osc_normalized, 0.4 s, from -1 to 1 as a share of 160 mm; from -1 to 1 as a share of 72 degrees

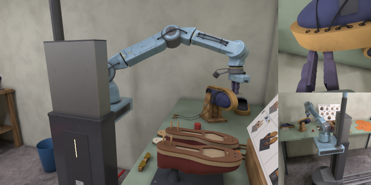R 177 -659 999, 1 -3 -100, 87 49 -1, 12. Base. Camera -826 -557 1222, 90 36 -24, 37 -93 -2

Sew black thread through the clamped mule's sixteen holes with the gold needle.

[0.000, 0.000, 0.000, 0.000, 0.000, 0.000, 1.00, 0.000, 0.000, 0.000]
